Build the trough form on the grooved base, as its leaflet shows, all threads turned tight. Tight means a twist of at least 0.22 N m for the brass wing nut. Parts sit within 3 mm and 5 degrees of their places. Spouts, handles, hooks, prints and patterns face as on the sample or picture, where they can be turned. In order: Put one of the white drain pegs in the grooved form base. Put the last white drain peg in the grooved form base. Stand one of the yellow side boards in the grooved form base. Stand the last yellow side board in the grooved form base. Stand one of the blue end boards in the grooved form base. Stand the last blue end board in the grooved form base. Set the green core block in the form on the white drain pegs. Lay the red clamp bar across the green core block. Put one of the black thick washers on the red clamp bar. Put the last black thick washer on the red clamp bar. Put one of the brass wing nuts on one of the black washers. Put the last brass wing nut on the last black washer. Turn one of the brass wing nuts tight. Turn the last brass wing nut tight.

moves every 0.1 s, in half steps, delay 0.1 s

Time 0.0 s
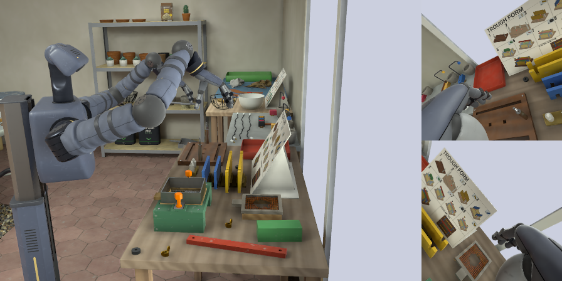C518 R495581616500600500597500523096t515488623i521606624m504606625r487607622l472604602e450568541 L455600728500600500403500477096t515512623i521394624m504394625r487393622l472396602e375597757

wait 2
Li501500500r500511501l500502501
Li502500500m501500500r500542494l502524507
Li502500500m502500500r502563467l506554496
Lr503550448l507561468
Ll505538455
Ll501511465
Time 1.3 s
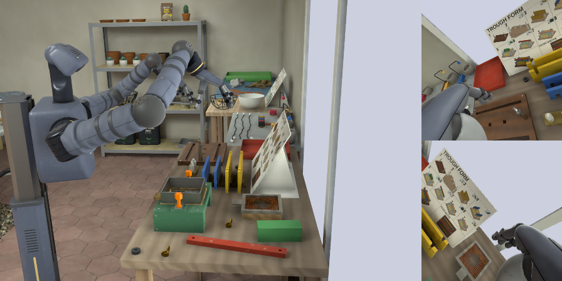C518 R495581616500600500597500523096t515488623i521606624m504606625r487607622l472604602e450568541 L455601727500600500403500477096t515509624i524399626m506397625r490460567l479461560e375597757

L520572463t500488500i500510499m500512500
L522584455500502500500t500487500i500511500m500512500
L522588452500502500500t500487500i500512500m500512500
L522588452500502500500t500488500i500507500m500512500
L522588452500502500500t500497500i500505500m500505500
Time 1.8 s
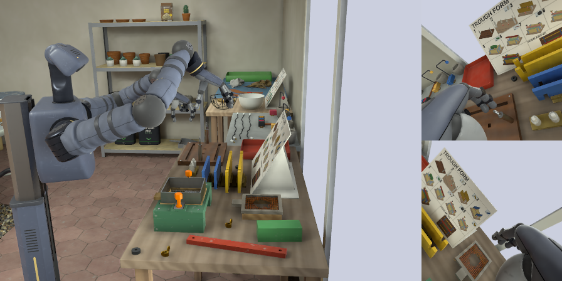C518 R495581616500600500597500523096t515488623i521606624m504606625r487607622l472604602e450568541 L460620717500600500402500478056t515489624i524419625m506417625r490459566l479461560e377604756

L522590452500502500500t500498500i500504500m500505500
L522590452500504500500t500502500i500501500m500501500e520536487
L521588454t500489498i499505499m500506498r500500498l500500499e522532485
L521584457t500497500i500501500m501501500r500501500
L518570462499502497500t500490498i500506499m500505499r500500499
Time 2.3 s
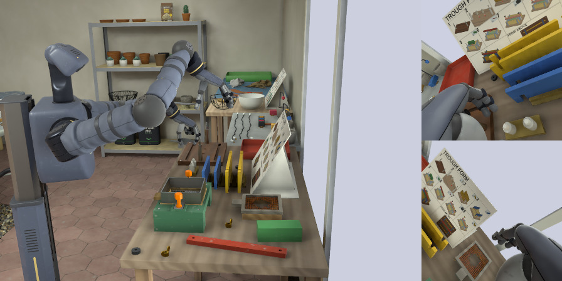C518 R495581616500600500597500523096t515488623i521606624m504606625r487607622l472604602e450568541 L466644704499600500402499481042t515482624i524425625m506425625r490459566l479460560e383614752

L513554470t500503501i500499501m500499501r500500501
L508534481l500500501
L503514492500500500500
hold
Lm500499500
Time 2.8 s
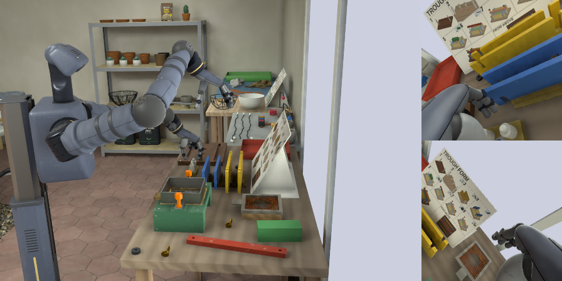C518 R495581616500600500597500523096t515488623i521606624m504606625r487607622l472604602e450568541 L470657698500600500402500482039t515480624i523426626m506426625r490460566l478461560e387621749

hold
hold
L500506500500494500500
L499514502500488500500
L499522502500488500500
L500528500500492500500
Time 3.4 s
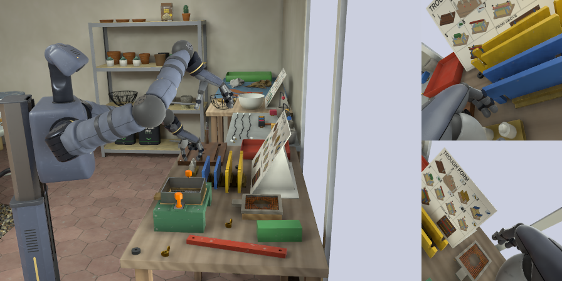C518 R495581616500600500597500523096t515488623i521606624m504606625r487607622l472604602e450568541 L470659698500600500403500476040t515481625i523426626m506425625r490460566l478461560e388621749

L500532500
L500532500
L499530502
L500526500
L500516500
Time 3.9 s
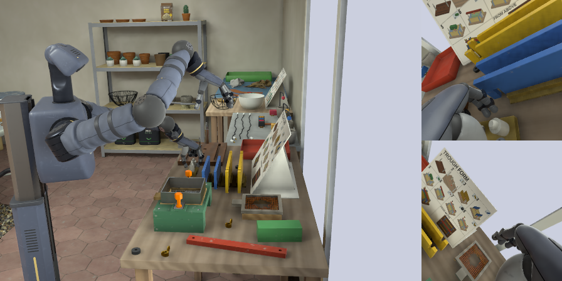C518 R495581616500600500597500523096t515488623i521606624m504606625r487607622l472604602e450568541 L470667698500600500403500474040t515481625i523426626m506425625r490460566l478461560e387625748

L498506499
hold
hold
Lt500495500i500506500m500504500
Lt500487500i500513500m500512500
Lt500487500m500512500
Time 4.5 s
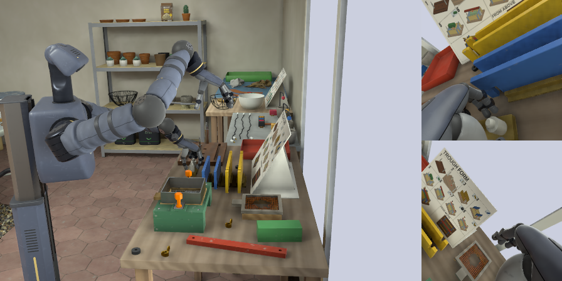C518 R495581616500600500597500523096t515488623i521606624m504606625r487607622l472604602e450568541 L469669698500600500403500474035t515478625i523429626m506428625r490460566l478461560e387626748

Lt500495500m500505500
Li500503499
Lt501494498i500505498m500502499r500500499l501500499
Lt501488496i499507498m500505498r500500497l501500497
Lt501489497i499506498
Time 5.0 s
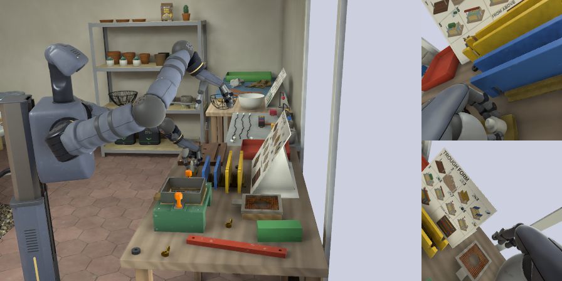C518 R495581616500600500597500523096t515488623i521606624m504606625r487607622l472604602e450568541 L469668698500600500403500474019t515471625i524438626m506437625r490460566l479461559e387626748

L500496500t501492498i499505499m500503499r500500497l501500497
L500476500t501492498i499506498r500500497l501500498
L500452500t501491498r500500497l500500498
L501426506i499507498r500500497l500500498e510464507
L502406511t502490497m500504498r500500497l500500498e511456509
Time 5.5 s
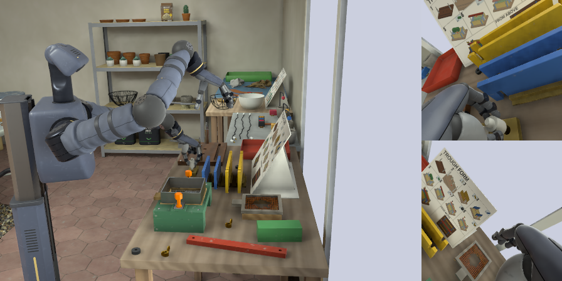C518 R495581616500600500597500523096t515488623i521606624m504606625r487607622l472604602e450568541 L470662698500600500403500474018t515470624i524438626m506437625r490460561l479460555e387624748

L505396522500498500500l500499498e508456510
L506398535500496500500r500499498l500499498e507454507
L512406555500496500500l500499498
L515420572500494500500t502489497r499499498
L517440590500494500500l500499499
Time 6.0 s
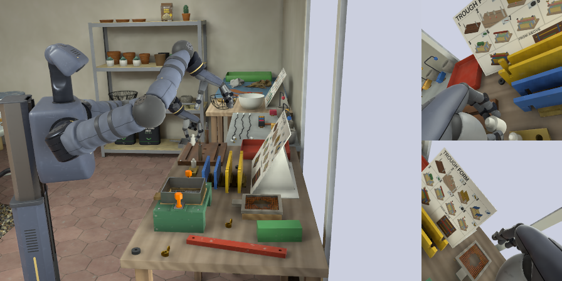C518 R495581616500600500597500523096t515488623i521606624m504606625r487607622l472604602e450569541 L472635708500600500404500471017t515470624i524438626m506437624r491459558l479459552e389612751

L521462600500492500500i499507498r499499499l500499499
L521490607500492500500r500498499
L521512607502492501500t502487496i498508497m500505498
L521534602502492501500
L520550594501492498500t502486496i498509497
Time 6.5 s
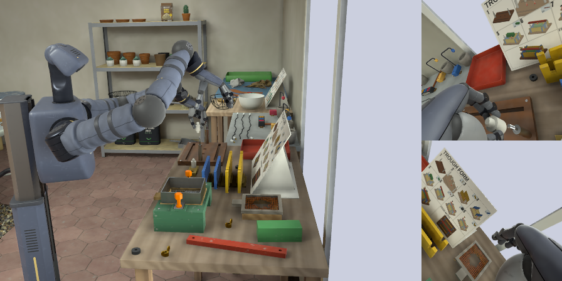C518 R495581616500600500597500523096t515488623i521606624m504606625r487607622l472604602e450569541 L477631735499600500406499465017t515469624i524438625m506437624r490457556l478458551e383608754

L516570585501494498500e480514506
L514582574501494498500
L510592557
L507594540501496498500
L505580522
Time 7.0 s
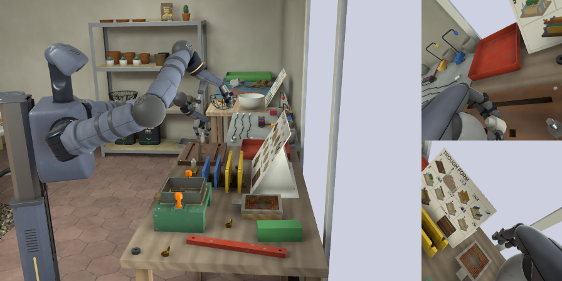C518 R495581616500600500597500523096t515488623i521606624m504606625r487607622l472604602e450568541 L480652755500600500408500460017t515469624i524438625m506437624r490457556l478458551e379613754

L502560508
L502532501500500500500
L500510500
hold
hold
L498504499501500498500
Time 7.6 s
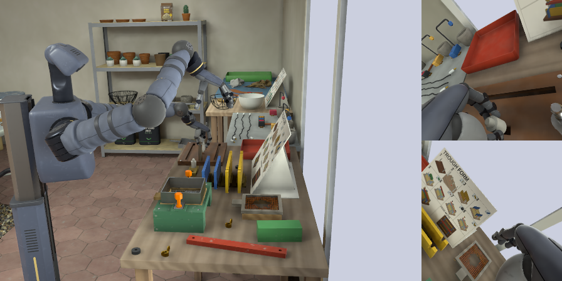C518 R495581616500600500597500523096t515488623i521606624m504606625r487607622l472604602e450568541 L481662758500600500409500459017t515469624i524438625m506437624r490457556l478458551e378618754

L497510498499500497500
L497512498
L498510499
L498512499
L500512500
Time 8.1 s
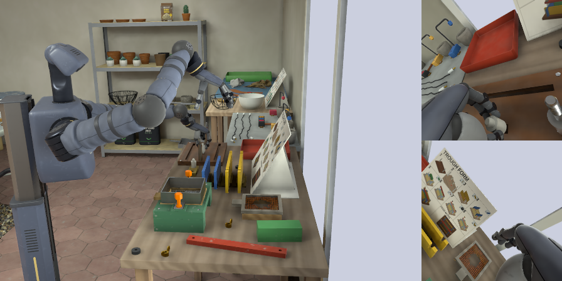C518 R495581616500600500597500523096t515488623i521606624m504606625r487607622l472604602e450568541 L481665757501600500409501459017t515469624i524438625m506437624r490457556l478458551e377619754

L500512500
L500512500
hold
hold
hold
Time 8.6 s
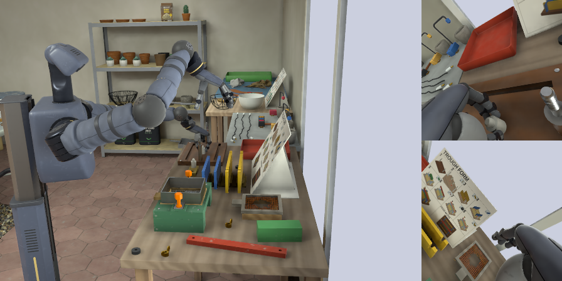C518 R495581616500600500597500523096t515488623i521606624m504606625r487607622l472604602e450568541 L480668757501600500409501459017t515469624i524438625m506437624r490457556l478458551e377620754

Lt501493498i499505499m500503499
Lt499500500i500501500m500501500
L500500500t500502500i500499500m500498500
Lt500502500i500497500m500497500
Lt500503500i500496500m500496500
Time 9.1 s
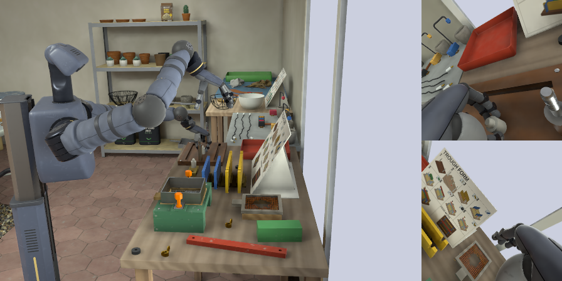C518 R495581616500600500597500523096t515488623i521606624m504606625r487607622l472604602e450568541 L481668757501600500409501459020t515472624i524437626m506436625r490457556l478458551e377620754

Lt500507500i500491500m500493500r500501502l500501501
Lt500506500r500503503l501503503
Lr500502506l500501504
Lr500501504l500501503
Lm500499501l500499504
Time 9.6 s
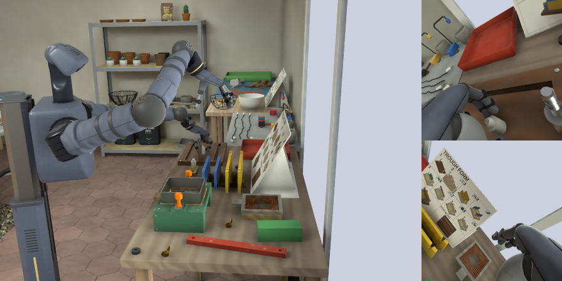C518 R495581616500600500597500523096t515488623i521606624m504606625r487607622l472604602e450568541 L481668757501600500409501459035t515478624i524428626m506429625r490460561l478460554e377620753

Lr500500502l501501504
Lr500500502l501501504
Lr500500502
Lr500500502
Lr500500502
L498490499t500502501i500498500m500498500r500500502
L498472499
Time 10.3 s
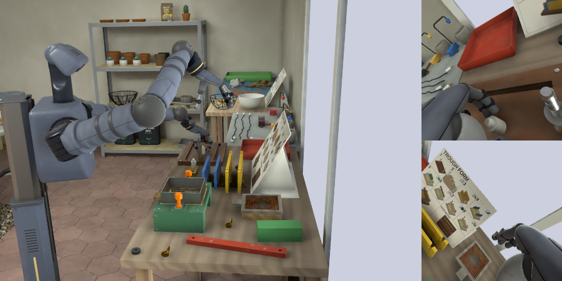C518 R495581616500600500597500523096t515488623i521606624m504606625r487607622l472604602e450568541 L481668757501600500409501459036t515478624i524427626m506428626r490460565l479461560e377620753

L499450497t500502500
L499432497e503472507
L497422483
L490418460
L487422439500498500500
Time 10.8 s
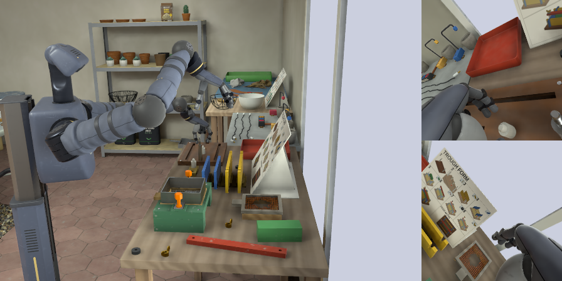C518 R495581616500600500597500523096t515488623i521606624m504606625r487607622l472604602e450569541 L480654756501600500409501459040t515481624i524425626m507426626r490460566l479461560e377615755

L483432427
L482444419499498502500
L480454413501496503500
L481468409
L480486403499498502500e529494488
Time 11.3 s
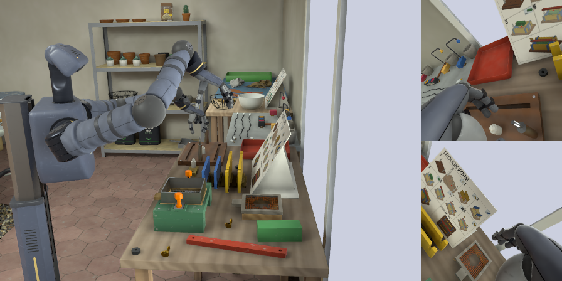C518 R495581616500600500597500523096t515488623i521606624m504606625r487607622l472604602e450569541 L476637736501600500410501457041t515481624i524425626m507426626r490460566l479461560e381611754

L479512408499498502500
L482540419499498502500
L487566439499498502500
L492582464
L497580483
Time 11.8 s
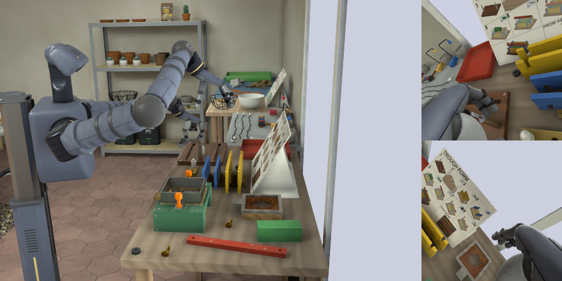C518 R495581616500600500597500523096t515488623i521606624m504606625r487607622l472604602e450568541 L471643713500600500411500455041t515481624i524425626m507426626r490460566l479461560e387614751

L497564493
L498540499
L500516500
hold
L500500500
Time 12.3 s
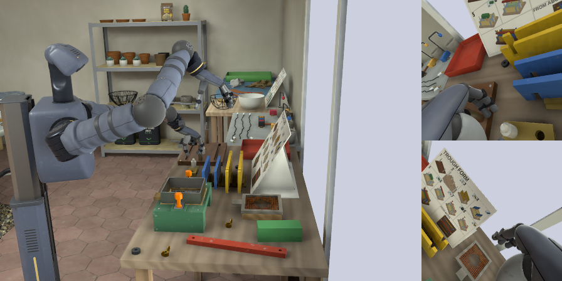C518 R495581616500600500597500523096t515488623i521606624m504606625r487607622l472604602e450568541 L471657711500600500411500455041t515481624i524425626m507426626r490460566l479461560e385620750

hold
L500508500
L500524500500498500500
L500536500
L500538500
L500536500e494506501
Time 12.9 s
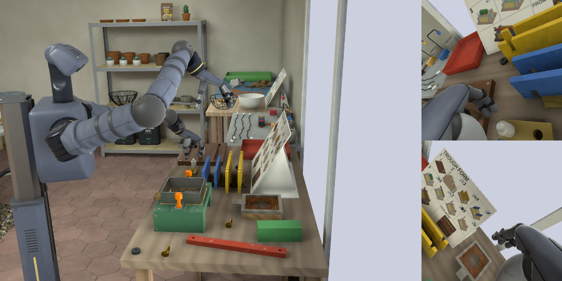C518 R495581616500600500597500523096t515488623i521606624m504606625r487607622l472604602e450568541 L471661711500600500411500454041t515481624i524425626m507426626r490460566l479461560e385622750

L500534500
L500522500
hold
L500502500
hold
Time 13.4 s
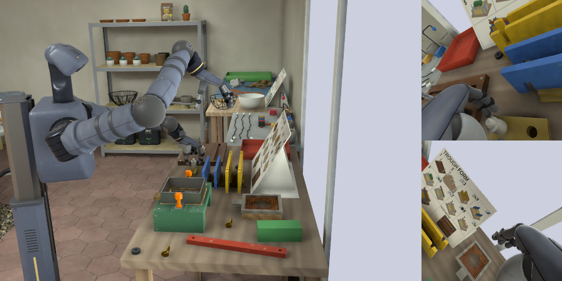C518 R495581616500600500597500523096t515488623i521606624m504606625r487607622l472604602e450568541 L471668711500600500411500454041t515481624i524425626m506426626r490460566l479461560e384624749

hold
Lt500491500i500510500m500509500
Lt500488500i500513500m500513500
Lt500488500i500512500m500512500
Lt500496500
Li499502499m500502499
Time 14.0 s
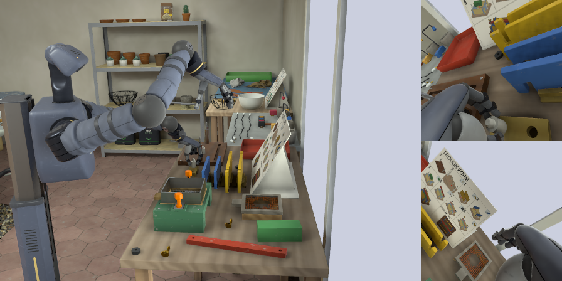C518 R495581616500600500597500523096t515488623i521606624m504606625r487607622l472604602e450568541 L471669711500600500411500454020t515471625i524437626m507437626r490460566l479461560e384624749

Lt501493498i499504498m500503498r500500499l500500499
Lt502487496i499506498m499505497r500500497l500500497
Lt502485495i499507498m499506497l501500497
L498488499i499508498m499507497r500500497
L498468499r500500497l501499497
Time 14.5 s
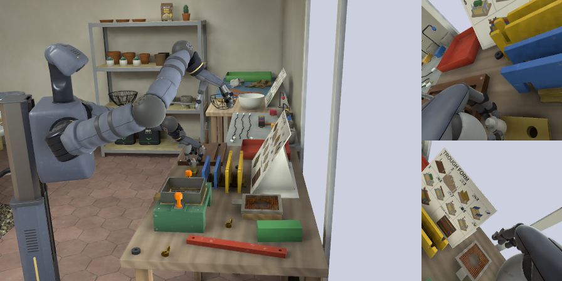C518 R495581616500600500597500523096t515488623i521606624m504606625r487607622l472604602e450568541 L471669711500600500411500454017t515470624i524438626m506438625r490460564l479461557e384624749

L500444500
L502422501r500500497l500500498
L501408506t501487497r500500497l500500498
L502400511
L505402525
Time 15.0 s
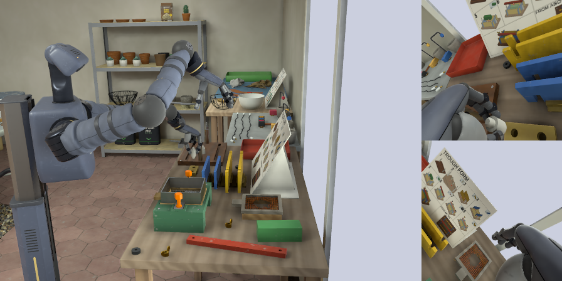C518 R495581616500600500597500523096t515488623i521606624m504606625r487607622l472604602e450568541 L471652712500600500411500454017t515470624i524438626m506438625r490460559l479461554e386618750

L508410543t501486496r500499498l500499499e498458511
L512430565500502500500e486460515
L516452585
L517478595500502500500r499499499l500499499
L518502600500502500500
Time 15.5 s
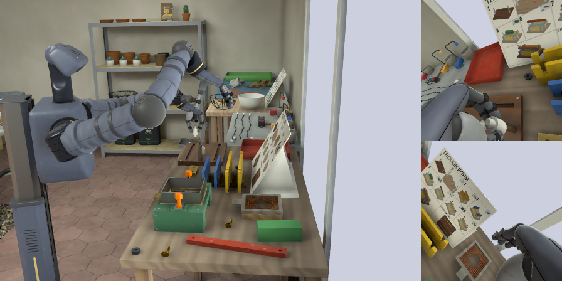C518 R495581616500600500597500523096t515488623i521606624m504606625r487607622l472604602e450569541 L473631725500600500411500455017t515470624i524439626m506439625r491459557l479459552e385609753

L519520599500502500500
L519532596501502498500r500498499
L517542590501502498500
L516550589501502498500
L516556585
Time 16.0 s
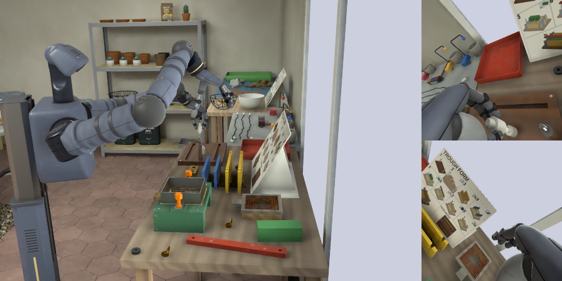C518 R495581616500600500597500523096t515488623i521606624m504606625r487607622l472604602e450569541 L478637752500600500410500457017t515470624i524439626m506439625r490457556l478459551e379610755

L516562582500502500500
L514568574
L512570565503502499500
L510566550e512514493
L506556530
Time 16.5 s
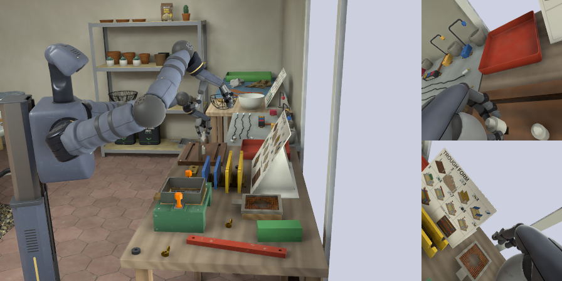C518 R495581616500600500597500523096t515488623i521606624m504606625r487607622l472604602e450569541 L482654773500600500409500459017t515470624i524439626m506439625r490457556l478459551e381615753

L503536514
L501516503
hold
Lt500486496i498508497m501506498
hold
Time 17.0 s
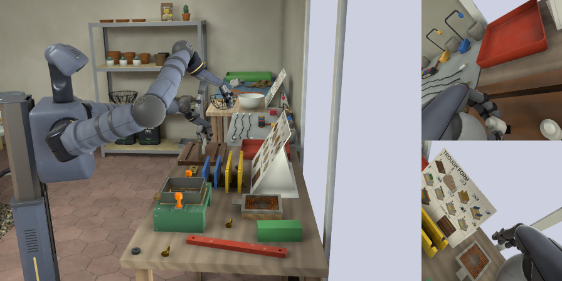C518 R495581616500600500597500523096t515488623i521606624m504606625r487607622l472604602e450569541 L483663777500600501409500459017t515470624i524439626m506439625r490457556l478459551e382617753

L501502498498500499500
L501506498494500498500
L501510498
L500512500
L498512499
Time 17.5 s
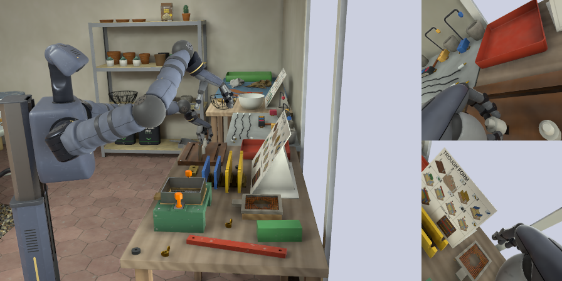C518 R495581616500600500597500523096t515488623i521606624m504606625r487607622l472604602e450569541 L483664777501600498409500459017t514470624i524439625m507438625r490457556l478459551e382617752

L498510499
L500510500
L500512500
L500512500
hold
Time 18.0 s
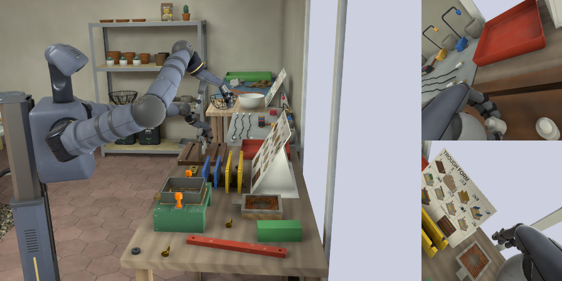C518 R495581616500600500597500523096t515488623i521606624m504606625r487607622l472604602e450569541 L483667777501600498409500459017t514470624i524439625m507438625r490457556l478459551e382619752

hold
hold
Lt501493498i499504499m500504499
Lt501500500i500501500m500501500
Lt500501500i500498500m500498500
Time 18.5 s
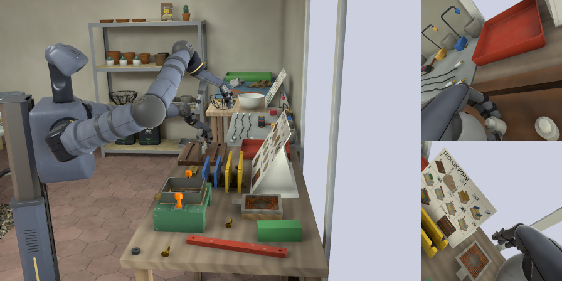C518 R495581616500600500597500523096t515488623i521606624m504606625r487607622l472604602e450569541 L483668777501600498409500459017t514470624i524439625m507438625r490457556l478459551e382619752

Lt500502500i500497500m500497500
Lt500503500i500496500m500496500
Lt500507500i500492500m500491500r500501502l500501501
Lt501506500i500492500r500503503l501503503
Lr500501505l501502505
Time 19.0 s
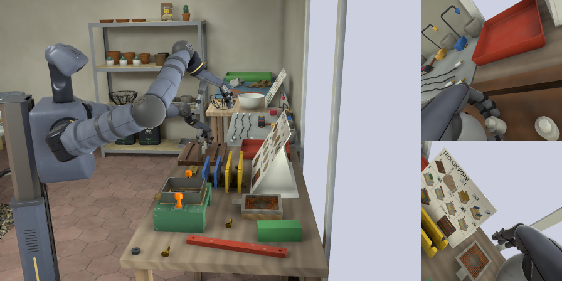C518 R495581616500600500597500523096t515488623i521606624m504606625r487607622l472604602e450569541 L483668777501600498409500459027t514475624i524433626m507432626r490457556l478459551e382619752

Lr500501504
hold
Lr500500502l500500502
Lr500500502
Lr500500502l500500502
Lr500500502
Lr500500502l500500502
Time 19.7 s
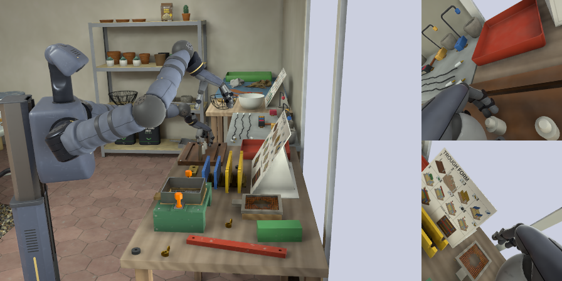C518 R495581616500600500597500523096t515488623i521606624m504606625r487607622l472604602e450569541 L483668777501600498409500459037t515479624i524428625m507427626r490459563l478461558e382619752

L500488500t501498500i500502500m499502500r500501502
L500470500t501493499i500504499m499504499r500501500l501500500
L503448492500502500500t500498500i500501500m500502500r500500501l501500500
L507432478500504500500t500494499i500503500m500504499r500500499l500500499
L515428455500506500500t500500501i500501500m500501500r500500501l500500501
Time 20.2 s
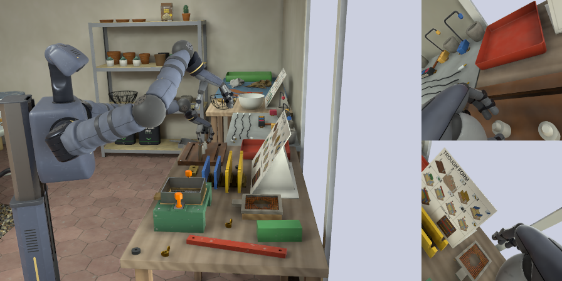C518 R495581616500600500597500523096t515488623i521606624m504606625r487607622l472604602e450569541 L483660776501600498408500460030t515475624i524430625m506430625r490460565l479461559e382617752

L526438431500510500500t500494499i500504499m500504499r500500499l500500499
L534452412500512500500t500503500i500499500m500499500r500500501l500500501e528486490
L536464404500514500500t500503500e533490486
L537472403500514500500e538492482
L539478401500514500500
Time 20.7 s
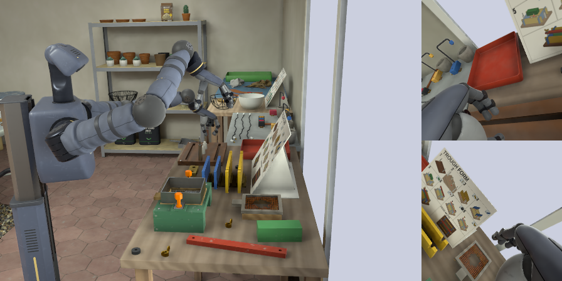C518 R495581616500600500597500523096t515488623i521606624m504606625r487607622l472604602e450568541 L491646755501600498405500470029t515475624i524431625m506431625r490460566l478461560e388613751

L537482400500514500500
L538488398500514500500
L537490400500516500500
L538492398500516500500
L538494398502514501500
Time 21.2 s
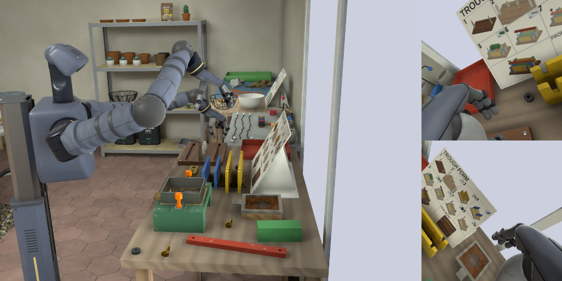C518 R495581616500600500597500523096t515488623i521606624m504606625r487607622l472604602e450568541 L502642728500600498401500483030t515476624i524431625m506431625r490460566l478461560e400613743

L538496398503514499500e550492456
L539498401501514498500
L537500400500514500500
L538502398500516500500
L538506398500516500500
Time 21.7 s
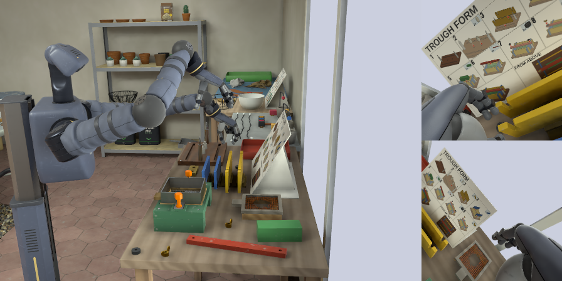C518 R495581616500600500597500523096t515488623i521606624m504606625r487607622l472604602e450569541 L513642701500600500400500496030t515476624i524431625m506431625r490460566l478461560e414612731

L537510403500514500500
L536512404501514498500
L530514417501512498500e532494440
L521518439500508500500e523496453
L513516466e511500472
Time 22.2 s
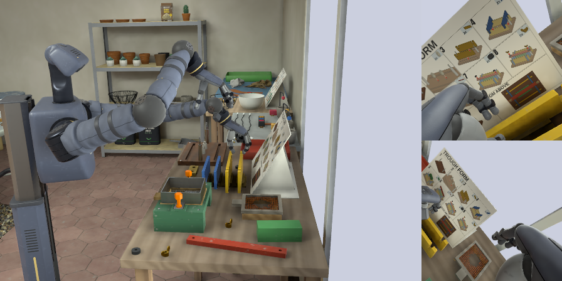C518 R495581616500600500597500523096t515488623i521606624m504606625r487607622l472604602e450568541 L522645676500600500400500509030t515476624i524431625m506431625r490460566l478461560e426611713

L504510486498502499500
hold
hold
hold
L501518503t500499500
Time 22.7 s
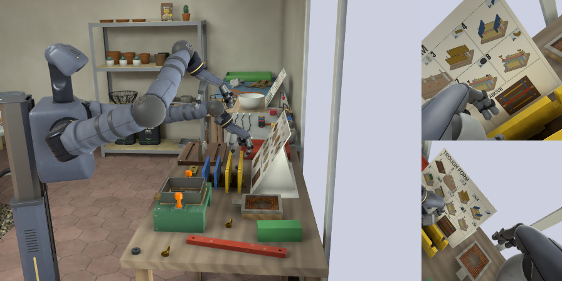C518 R495581616500600500597500523096t515488623i521606624m504606625r487607622l472604602e450568541 L523647673500600500401500510030t515476624i524431625m506431625r490460566l478461560e427611709

L501536503t500494499i500503499m500502499r500500499l501500499
L501544503t500499500i500501500m500500501r499500500l501500500
L499540502t500495500i500502500m500502500r500500499l500500499
L500538500t501491498i499504499m500505499r500500497l500500497
L500532500t500501500i500499500m500501500r500500501l500499500
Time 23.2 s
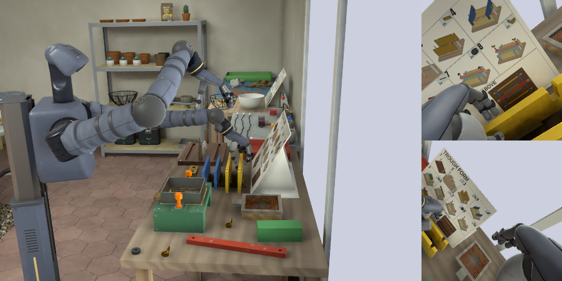C518 R495581616500600500597500523096t515488623i521606624m504606625r487607622l472604602e450568541 L523656674500600500401500510024t515471624i524433625m506432625r490460565l479461559e426616709

L498520499t500497500i500502500m500503500r500500501l501500500
Lt499505502i500500501m500499501r500500502l500500502
Lt500499500i500501500m500501500
Lt500503500m500499500
Lt500496500i500503500m500504500
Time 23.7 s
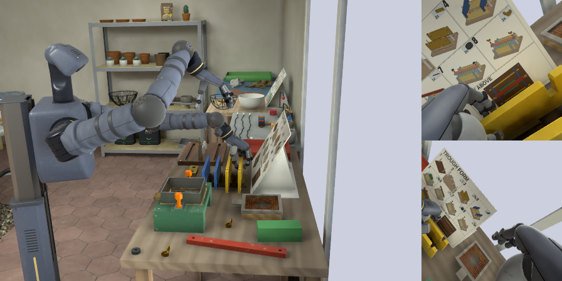C518 R495581616500600500597500523096t515488623i521606624m504606625r487607622l472604602e450568541 L523660674500600500401500510021t515470624i523434625m506435625r490460566l478461560e426618709

Lt500497500
Li500503500m500504500
Lt500497500i500504500m500505500
Li500504500
Lt500497500i500504500m500505500
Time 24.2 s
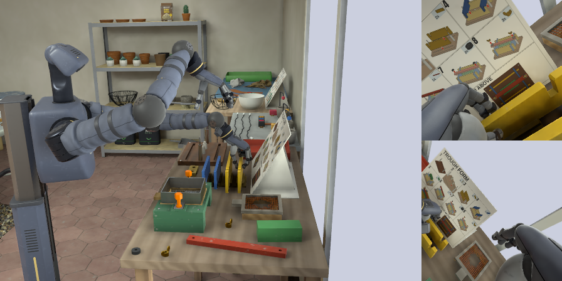C518 R495581616500600500597500523096t515488623i521606624m504606625r487607622l472604602e450568541 L523659674500600500401500510012t515466624i523439625m506440625r490460566l478461560e426618709

Lt500501500i500504500m500500499
Li500504500m500499500
Lt500499500i500499500m500501500
Lt500492498i500501499m500504499r500500499l501500499
L500500500t501487496i499503498m500507497r500500497l501500497
